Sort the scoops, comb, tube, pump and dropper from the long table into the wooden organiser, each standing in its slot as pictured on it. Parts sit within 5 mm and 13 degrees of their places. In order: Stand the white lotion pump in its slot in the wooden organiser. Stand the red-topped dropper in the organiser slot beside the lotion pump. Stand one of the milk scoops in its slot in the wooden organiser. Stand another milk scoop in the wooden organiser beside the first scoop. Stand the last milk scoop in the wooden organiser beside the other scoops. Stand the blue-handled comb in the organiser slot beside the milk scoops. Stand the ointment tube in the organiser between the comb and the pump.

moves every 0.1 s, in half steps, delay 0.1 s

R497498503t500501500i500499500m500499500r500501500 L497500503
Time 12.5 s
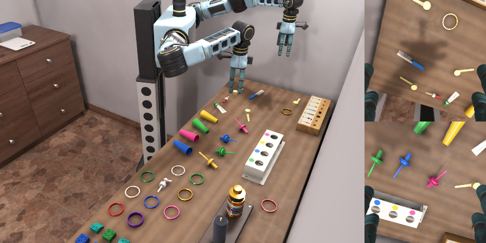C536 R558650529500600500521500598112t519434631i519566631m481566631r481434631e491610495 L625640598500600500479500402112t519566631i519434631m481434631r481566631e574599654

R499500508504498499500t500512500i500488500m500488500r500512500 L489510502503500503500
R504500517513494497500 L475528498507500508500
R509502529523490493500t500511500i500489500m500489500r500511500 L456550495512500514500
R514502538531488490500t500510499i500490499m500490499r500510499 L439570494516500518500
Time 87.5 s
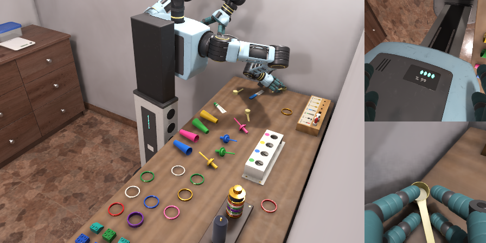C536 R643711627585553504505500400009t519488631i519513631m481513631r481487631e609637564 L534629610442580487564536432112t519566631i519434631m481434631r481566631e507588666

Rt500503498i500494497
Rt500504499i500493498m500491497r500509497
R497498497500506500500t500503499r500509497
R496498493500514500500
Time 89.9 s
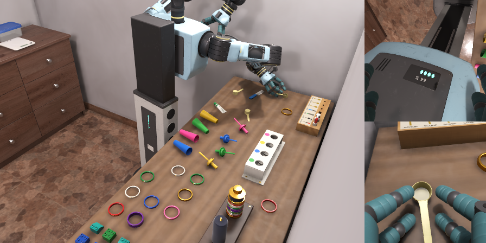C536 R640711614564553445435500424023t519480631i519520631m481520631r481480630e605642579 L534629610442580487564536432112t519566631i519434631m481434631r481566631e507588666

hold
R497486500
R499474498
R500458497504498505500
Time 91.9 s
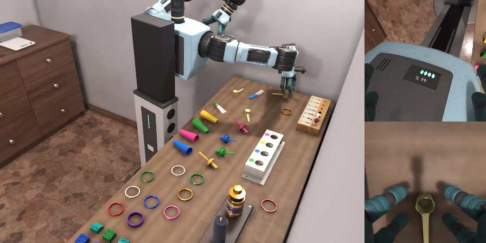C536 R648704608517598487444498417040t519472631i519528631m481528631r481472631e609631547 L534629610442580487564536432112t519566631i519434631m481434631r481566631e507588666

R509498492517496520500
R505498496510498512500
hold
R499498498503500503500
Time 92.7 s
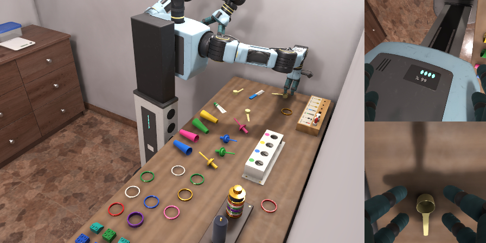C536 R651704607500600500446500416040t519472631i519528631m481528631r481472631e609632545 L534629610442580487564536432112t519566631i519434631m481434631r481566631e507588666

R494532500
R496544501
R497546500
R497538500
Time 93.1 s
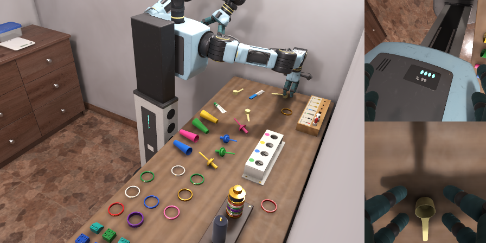C536 R651708607500600500446500416040t519472631i519528631m481528631r481472631e609633546 L534629610442580487564536432112t519566631i519434631m481434631r481566631e507588666

R497526500
hold
hold
hold
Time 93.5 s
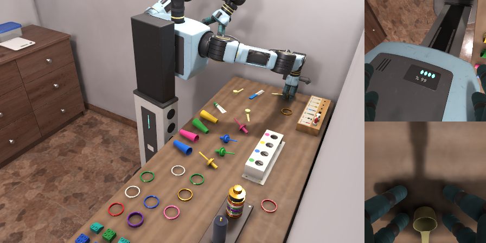C536 R651714607500600500446500416040t519472631i519528631m481528631r481472631e609635547 L534629610442580487564536432112t519566631i519434631m481434631r481566631e507588666

Rt500506500i500494500m500495500r500506500
Rt500502500i500497500m500498500r500503500
Rt500505499i500492498m500492499r500508498
R497498500t500505500i500495500m500496500r500505500
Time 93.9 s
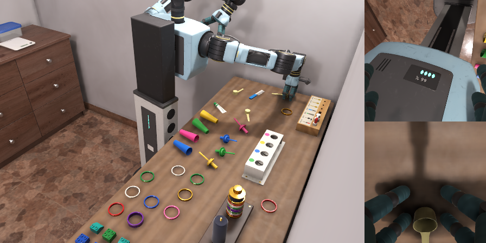C536 R651714607500600500446500416033t519475631i519525631m481526631r481475631e609635547 L534629610442580487564536432112t519566631i519434631m481434631r481566631e507588666

Rm500496500
Ri500497501m500496501r500503501
Rt500503500i500497500r500503500
Rt500501500i500499500m500499500r500502500
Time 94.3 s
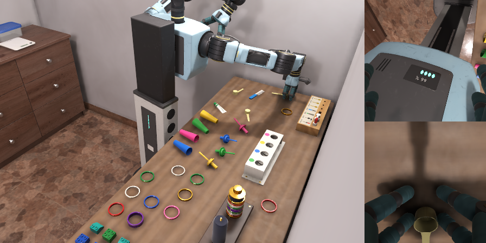C536 R651714607500600500446500416024t519480631i519520631m481521631r481479631e609635547 L534629610442580487564536432112t519566631i519434631m481434631r481566631e507588666

Rt500504499i500494498m500494498r500507498
Rt500505498i500491497m500491497r500510497
Ri500492497m500491497
R497494500t500504499i500493498m500490497r500511497
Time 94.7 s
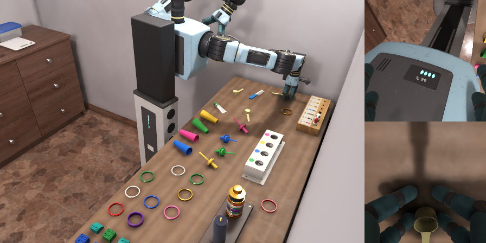C536 R651714607500600500446500416013t519485630i519514629m481521631r481481631e609635547 L534629610442580487564536432112t519566631i519434631m481434631r481566631e507588666

R497488500i500497499
R497478500
R497468500t500495502i500508503m500497500r500501500
R497458500r500502500
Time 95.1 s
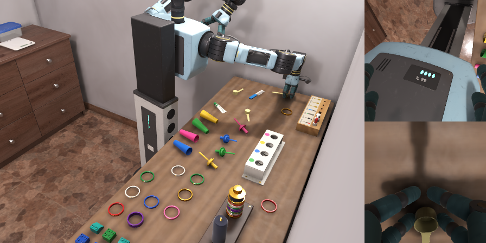C536 R651712607500600500446501416006t519487629i519510628m481520631r481481631e609635546 L534629610442580487564536432112t519566631i519434631m481434631r481566631e507588666

R497452500m500496500
R497454500m500495500
R497460500m500494499r500504499
R497474500e503486503
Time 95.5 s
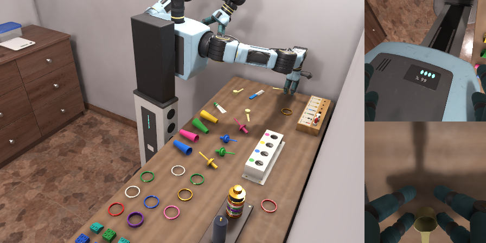C536 R651705607500600500446501416019t519482631i519517631m481520632r481479632e608633545 L534629610442580487564536432112t519566631i519434631m481434631r481566631e507588666

Rm500494499r500505499
Rm500493498
Rr500506498
Rm500493498r500507498
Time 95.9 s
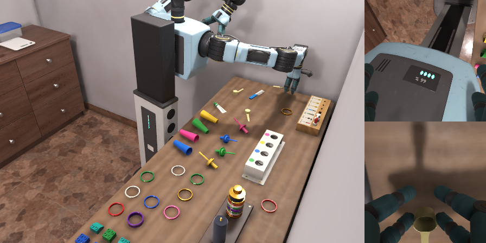C536 R651703607500600500446500416019t519482631i519517631m481520632r481479632e609631545 L534629610442580487564536432112t519566631i519434631m481434631r481566631e507588666

hold
R499486498497500497500m500493498r500508498
R505468496496500495500
R515454490490500488500m500492497r500509497
R528452481483502477500
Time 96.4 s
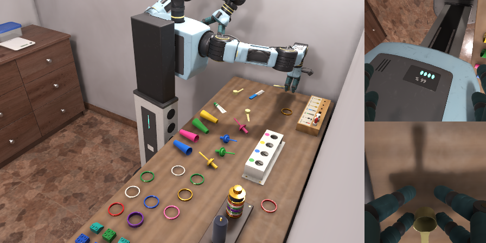C536 R651700607502600499446500416019t519482631i519517631m481520632r481480632e609630544 L534629610442580487564536432112t519566631i519434631m481434631r481566631e507587666

R540456473477502470500r500510497
R546462468473502465500m500491497
R552464466470502462500r500510497
R552466466470502459500m500490497r500511497
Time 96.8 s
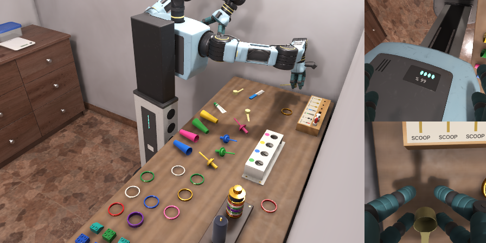C536 R658694602518598487445499417019t519482631i519517631m481520632r481480632e609628545 L534629610442580487564536432112t519566631i519434631m481434631r481566631e507587666

R552466466469502458500
R551468467469502458500
R549468468469502458500m500489496r500512496
R548468470469502458500
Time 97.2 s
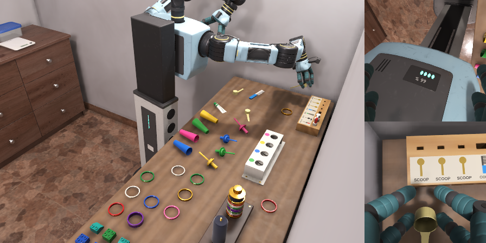C536 R668688596539588471443497418019t519482631i519517631m481520632r481480632e609627546 L534629610442580487564536432112t519566631i519434631m481434631r481566631e507587666

R546470471468504459500
R546470471468502459500m500488496
R545470472468502459500r500513496
R542472472469502458500
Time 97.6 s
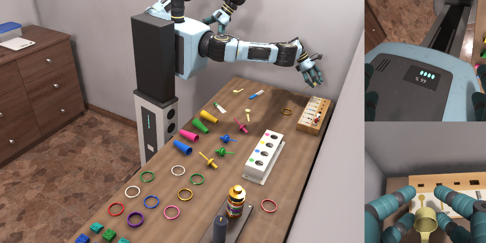C536 R677683591556570456441496419019t519482631i519517631m481520631r481480631e610627549 L534629610442580487564536432112t519566631i519434631m481434631r481566631e507587666

R539472475469502458500
R537474476469502458500m500487496r500514496
R534476478470502459500
R531478478470502459500r500514495
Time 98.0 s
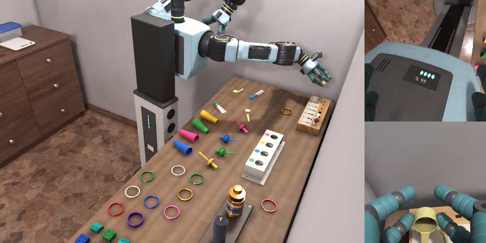C536 R684679586569547445439496420019t519482631i519517631m481520631r481481632e610628553 L534629610442580487564536432112t519566631i519434631m481434631r481566631e507587666

R527486482472502461500e501510538
R524500485473502465500m500486495r500515495e501514547
R518512490479502473500e499514548
R509520495487500482500m500485495r500515495
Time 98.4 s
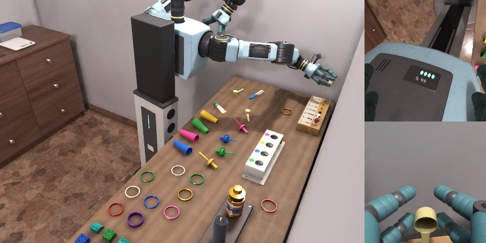C536 R689677583576523439438497422019t519482631i519517631m481520631r481481631e610630558 L534629610442580488564536432112t519566631i519434631m481434631r481566631e507588666

R502520496
R497514497m500484495
R496506498500500500500r500515494
Rr500516494
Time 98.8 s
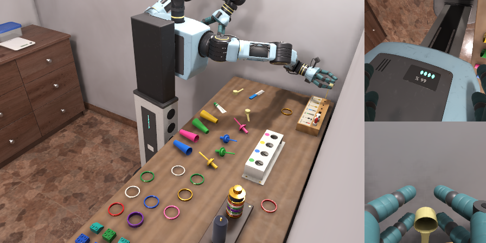C536 R690680583577516438437497422019t519482631i519517631m481520631r481481631e610632562 L534629610442580487564536432112t519566631i519434631m481434631r481566631e507588666

hold
Rm500483494
R497498500500498500500
R500504500498492501500r500516494
R502510499497486503500m500482494
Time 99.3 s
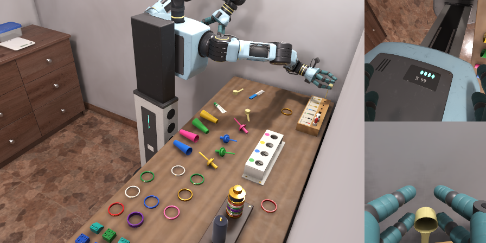C536 R690680583577516438438497422019t519482631i519517631m481520632r481481631e610632562 L534629610442580487564536432112t519566631i519434631m481434631r481566631e507588666

R502514499497486503500
R502516499497490503500m500482493r500517493
R499516498498494501500m500481493
R499516498
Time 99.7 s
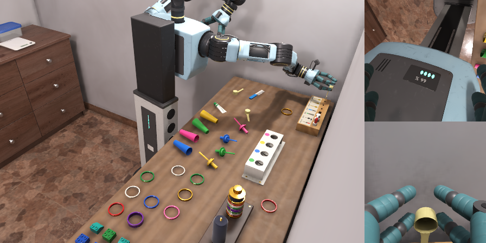C536 R691683583581517443443495418019t519482631i519517631m481519632r481481631e610632560 L534629610442580487564536432112t519566631i519434631m481434631r481566631e507588666

R497512500
hold
Rr500518493
Rm500480492
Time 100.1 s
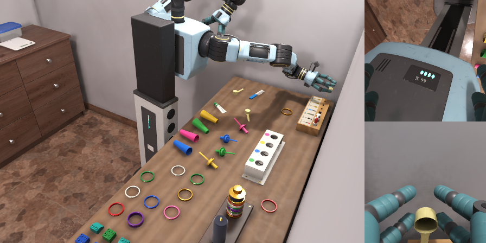C536 R691685583581517444444495417019t519482631i519517631m481519632r481481631e610634561 L534629610442580487564536432112t519566631i519434631m481434631r481566631e507588666

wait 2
R497506500
R496516501
R496526501m500479492r500519493
R496530501
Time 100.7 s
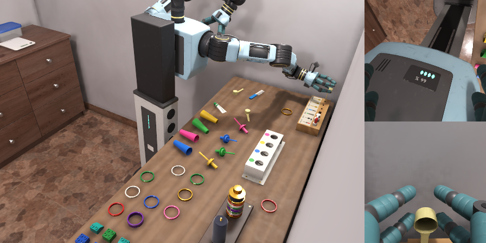C536 R691686583581517444444495417019t519482631i519517631m481519631r481481631e610634561 L534629610442580487564536432112t519566631i519434631m481434631r481566631e507588666

R496528498m500479491
R496522498t500494500i500507500m500485493r500513494
R497514500502500499500t500489500i500511500m500491494r500508495
R497504500m500493494r500506495
